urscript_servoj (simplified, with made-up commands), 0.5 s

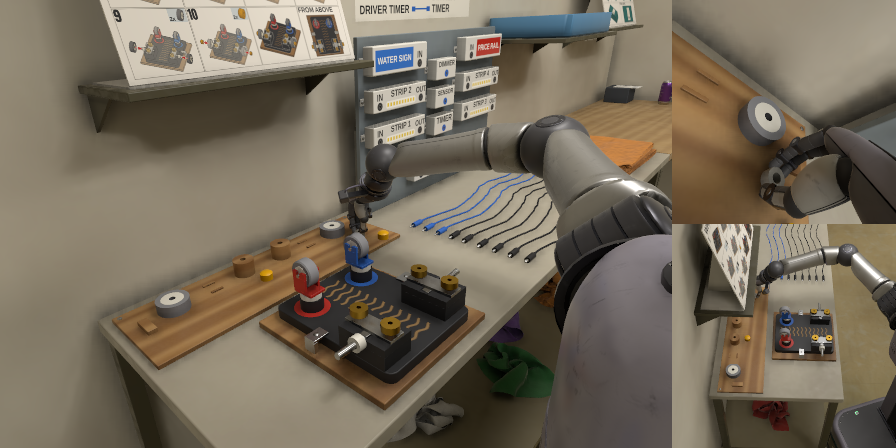R joints 135 77 29 76 -105 -49 50, 497 -559 14, 0 0 -100, 71 -71 0, 15, tips 13 26 104, 20 53 106, 6 54 105, -8 34 52. Torso joints 703. Base. Camera 154 268 426, 40 -82 -40, -91 -42 -5
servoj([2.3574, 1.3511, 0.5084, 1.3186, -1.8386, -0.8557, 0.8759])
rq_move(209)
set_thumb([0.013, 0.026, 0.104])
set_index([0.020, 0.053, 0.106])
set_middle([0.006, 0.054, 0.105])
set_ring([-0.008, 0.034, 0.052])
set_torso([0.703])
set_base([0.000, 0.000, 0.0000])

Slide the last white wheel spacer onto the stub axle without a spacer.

servoj([2.4042, 1.3816, 0.5145, 1.3398, -1.8475, -0.8991, 0.8594])
rq_move(254)
set_thumb([0.013, 0.036, 0.102])
set_index([0.020, 0.048, 0.104])
set_middle([0.005, 0.049, 0.103])
set_ring([-0.008, 0.034, 0.049])
